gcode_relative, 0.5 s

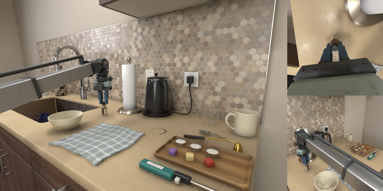R 623 780 80, 0 0 -100, 96 -29 0, 23. Camera 724 -178 291, 14 97 -19, 99 -14 -2

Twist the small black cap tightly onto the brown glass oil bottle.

G91 G1 X0.1 Y0.1 Z17.0 A0.3 B-0.2 C12.4 S0.1
